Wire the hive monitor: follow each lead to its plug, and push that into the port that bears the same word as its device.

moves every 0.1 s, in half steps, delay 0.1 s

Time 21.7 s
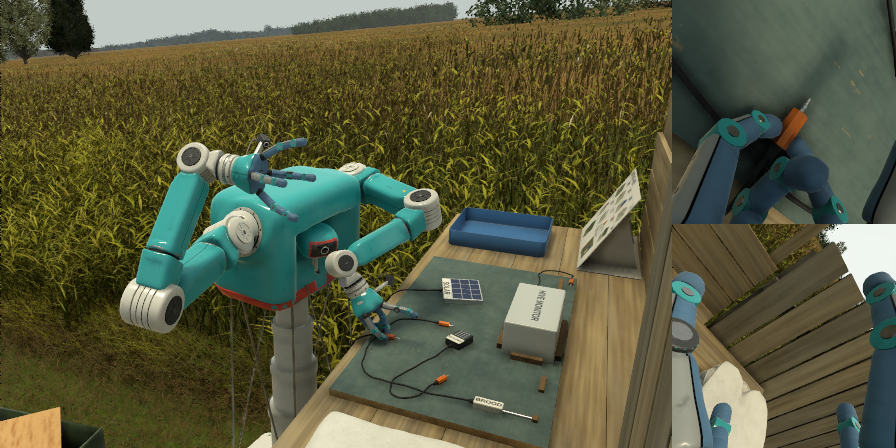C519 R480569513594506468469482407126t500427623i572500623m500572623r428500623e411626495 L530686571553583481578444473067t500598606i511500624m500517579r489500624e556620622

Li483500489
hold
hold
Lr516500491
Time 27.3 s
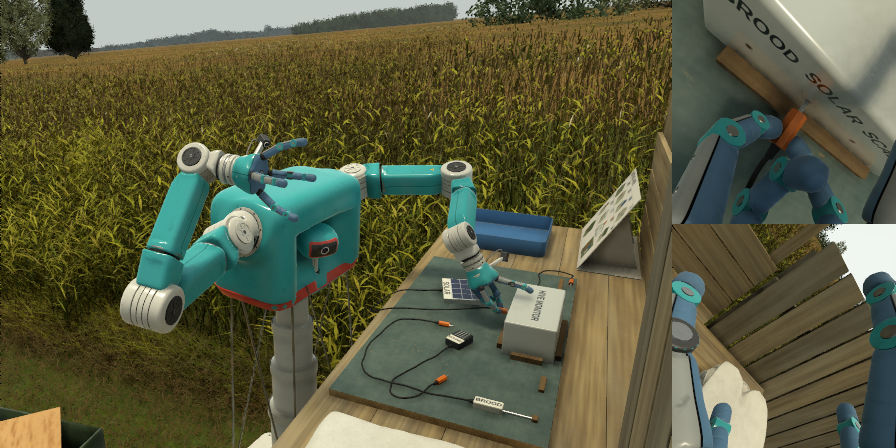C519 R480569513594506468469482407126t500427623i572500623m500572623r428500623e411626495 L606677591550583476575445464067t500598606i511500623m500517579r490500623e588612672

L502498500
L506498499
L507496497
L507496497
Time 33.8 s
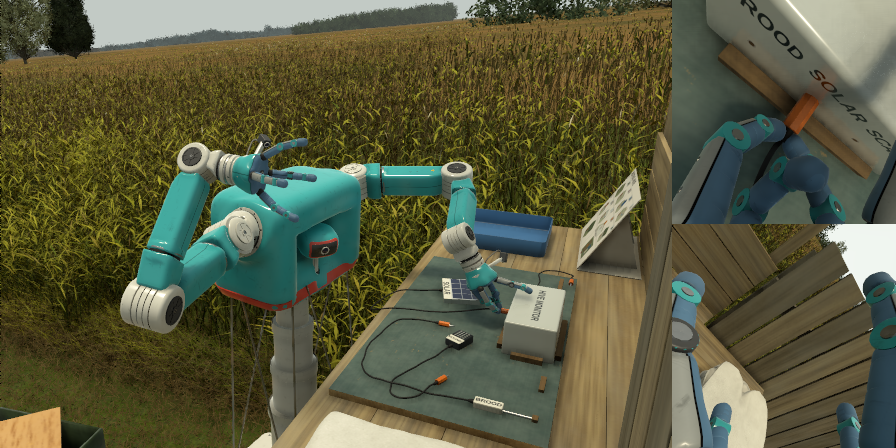C519 R480569513594506468469482407126t500427623i572500623m500572623r428500623e411626495 L606677591550583476575444464067t500598606i507500623m500517579r492500623e588613673

Li482500488
Li497500496r503500496
Li509500500r491500500
Li509500500r491500500
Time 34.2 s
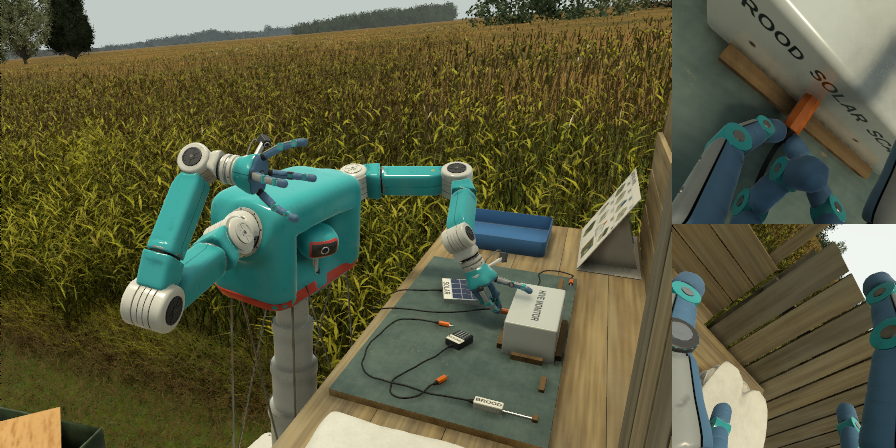C519 R480569513594506468469482407126t500427623i572500623m500572623r428500623e411626495 L606677591550583476575445464067t500598606i508500622m500517579r491500622e588613673

Li509500500r491500500
Li509500501r492500501
Li505500501r496500501
Li502500501r499500501
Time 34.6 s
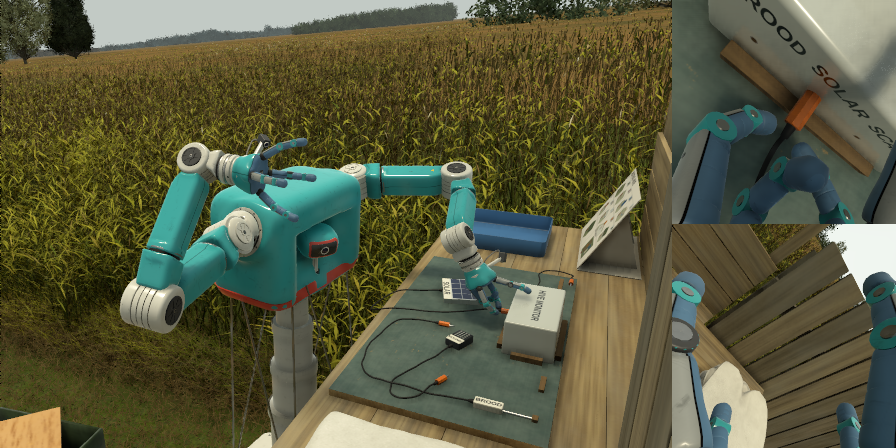C519 R480569513594506468469482407126t500427623i572500623m500572623r428500623e411626495 L605677591550583476575445464067t500598606i518500623m500517579r481500623e588613673

hold
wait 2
L493482503
L483464506
L462440509e497456508
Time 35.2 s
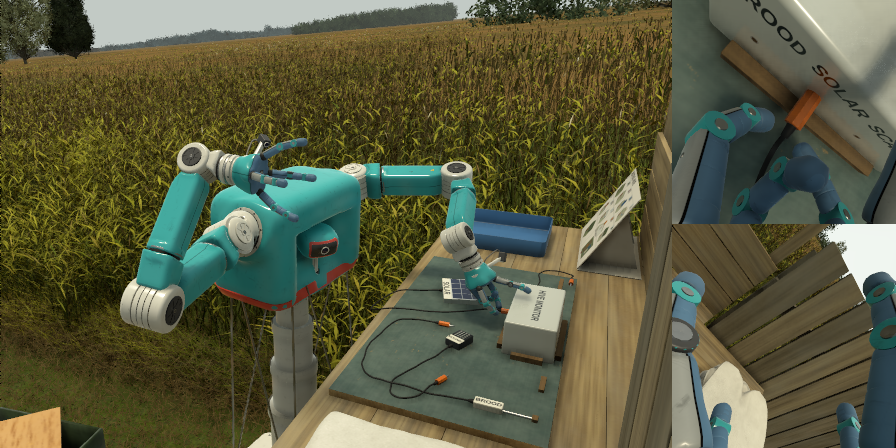C519 R480569513594506468469482407126t500427623i572500623m500572623r428500623e411626495 L604675592550583476575445464067t500598606i518500623m500517579r482500623e588611673

L440426512
L418428508500498500500
L402448504
L393482499502496500500
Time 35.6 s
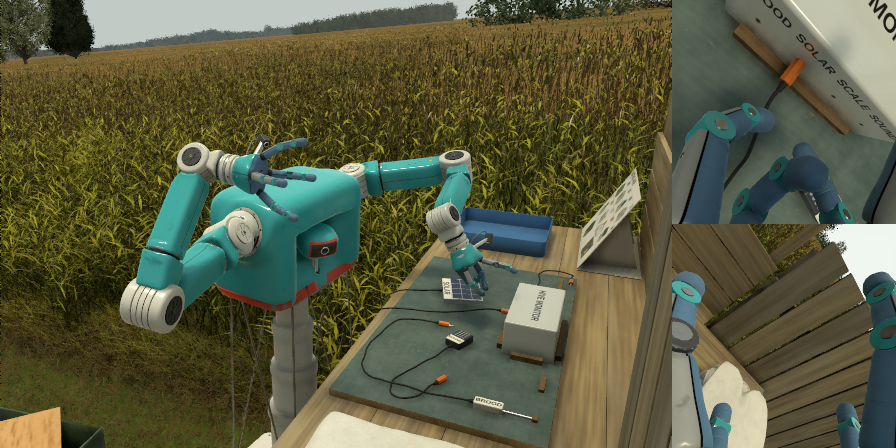C519 R480569513594506468469482407126t500427623i572500623m500572623r428500623e411626495 L593663593550583476575444465067t500598606i518500623m500517579r482500623e587603673

L396516495
L418550492
L447570492500498502500e491538452
L473570494
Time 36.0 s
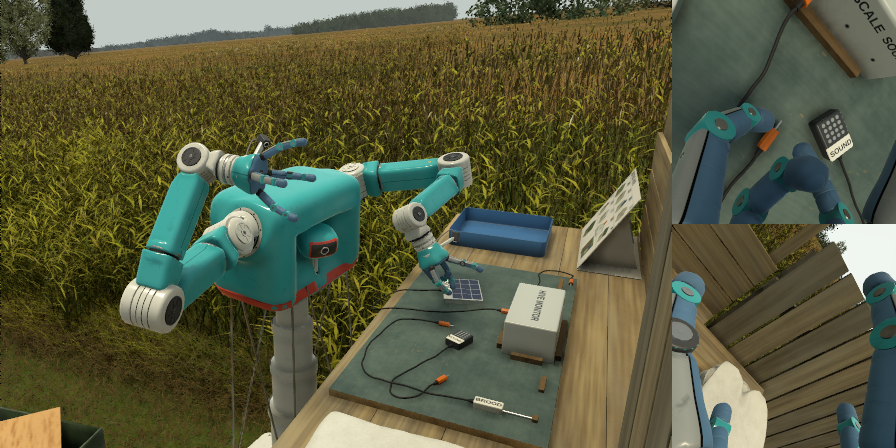C519 R480569513594506468469482407126t500427623i572500623m500572623r428500623e411626495 L570667592550583478576445466067t500598606i518500623m500517579r482500623e584606659

L491558495
L498540498
L500524500
L500508500
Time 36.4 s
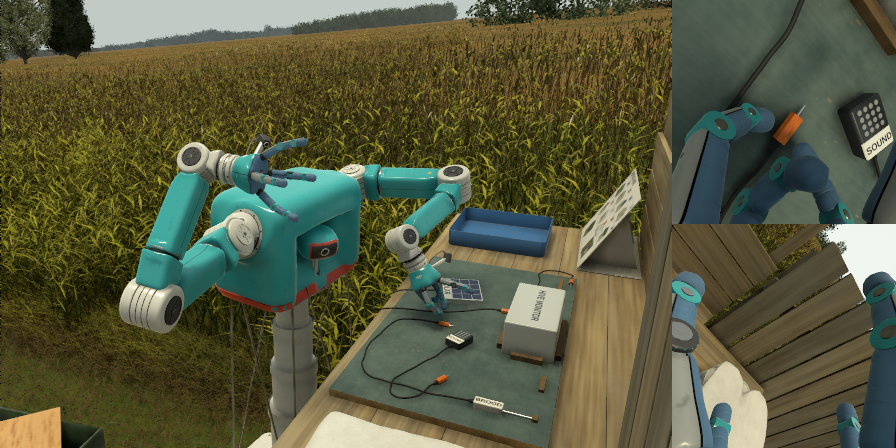C519 R480569513594506468469482407126t500427623i572500623m500572623r428500623e410625495 L568678591550584478577445466067t500598606i518500623m500517579r482500623e584612657

hold
hold
L497504493
L496510487500502500500
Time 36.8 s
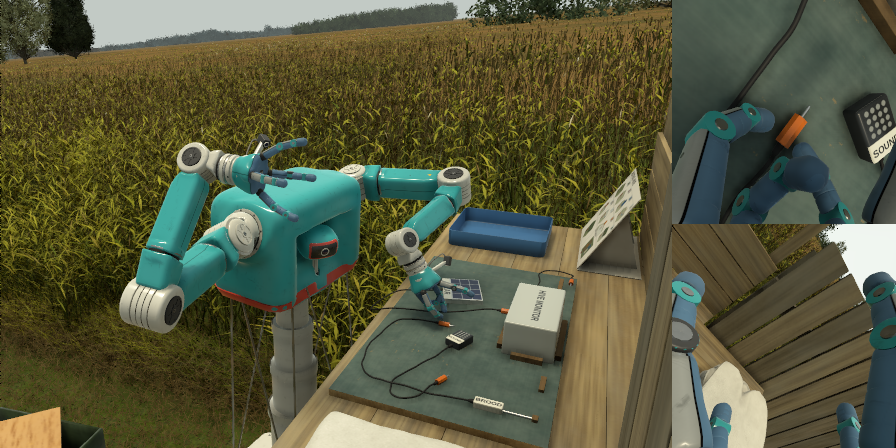C519 R480569513594506468469482407126t500427623i572500623m500572623r428500623e411626495 L568680590550584478577445467067t500598606i518500623m500517579r482500623e584613657

L496512485500504500500
L498510488500504500500
L497510493
L498512500
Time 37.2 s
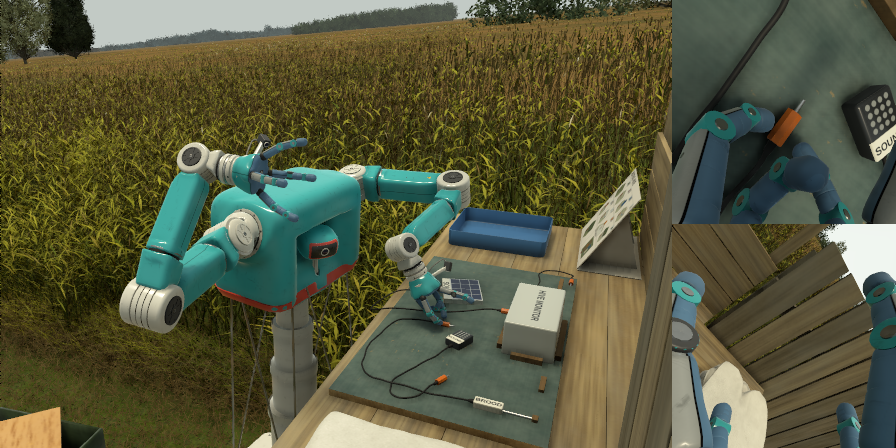C519 R480569513594506468469482407126t500427623i572500623m500572623r428500623e411626495 L568683587549584477576445465067t500598606i518500623m500517579r482500623e583615654

L498508502
L500504500
L500500500
hold
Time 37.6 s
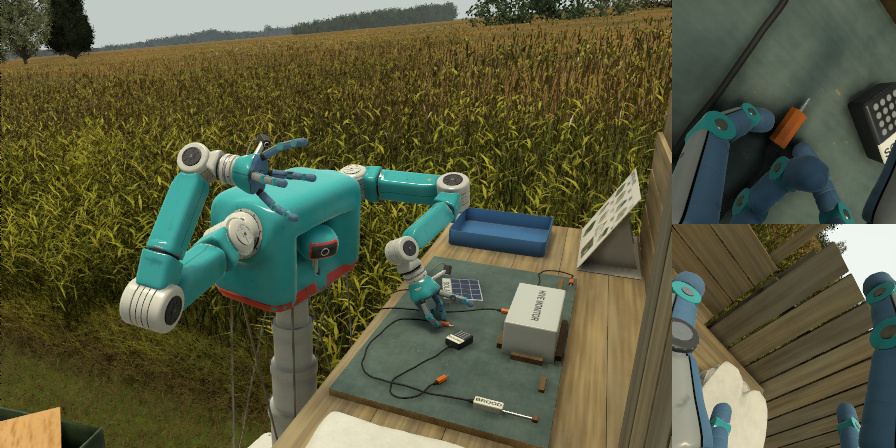C519 R480569513594506468469482407126t500427623i572500623m500572623r428500623e411626495 L568685587549584477576446465067t500598606i518500623m500517579r482500623e583616654

hold
Li492500500r508500500
hold
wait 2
Li496500499r504500499
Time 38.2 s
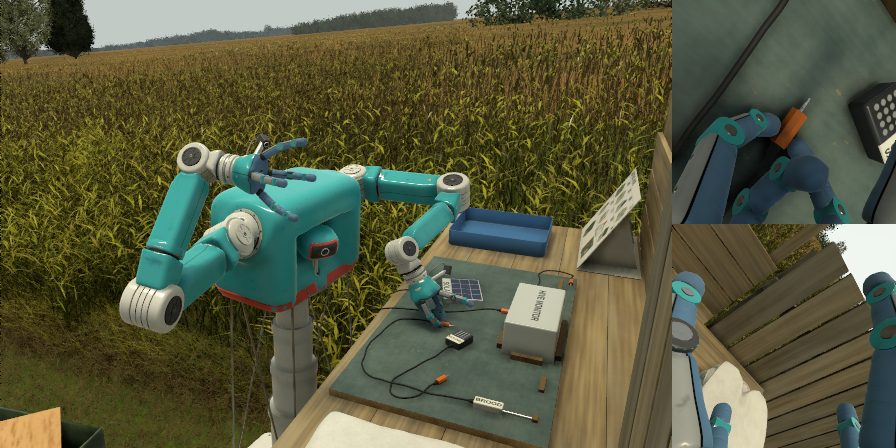C519 R480569513594506468469482407126t500427623i572500623m500572623r428500623e411626495 L568685587549584477576445465067t500598606i512500624m500517579r488500624e583617654

Li494500498r505500499
Li493500497r507500498
Li491500496r509500497
Li491500495r510500495
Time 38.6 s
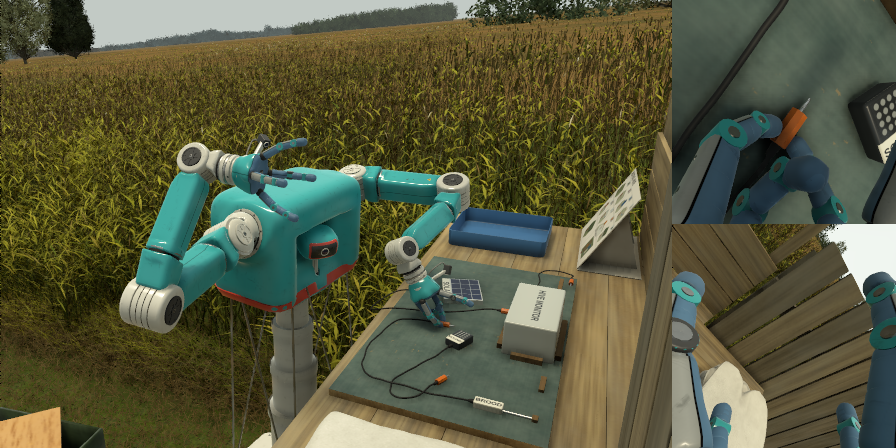C519 R480569513594506468469482407126t500427623i572500623m500572623r428500623e411626495 L568685587549584477576445465067t500598606i511500624m500517579r488500624e583617654

Li490500495r511500494
hold
hold
L498504502
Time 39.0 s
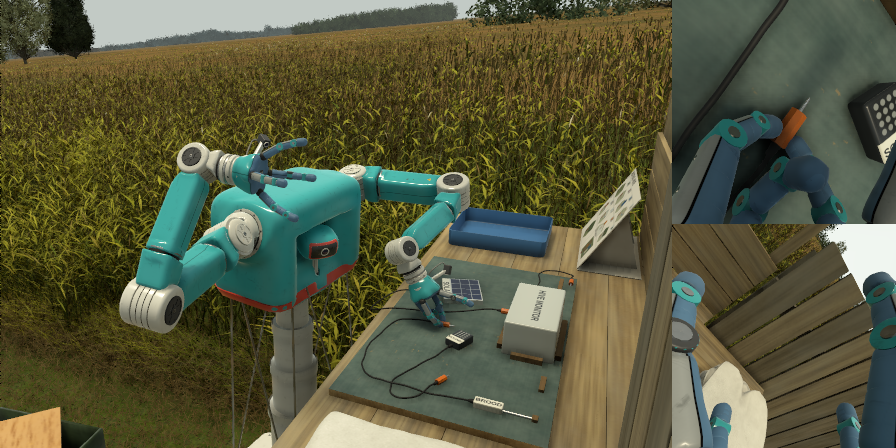C519 R480569513594506468469482407126t500427623i572500623m500572623r428500623e411626495 L568685587549584477576445465067t500598606i511500624m500517579r489500624e583617654

L498508502
L500508502i499500499r501500499
Li498500499
Li496500498r502500498
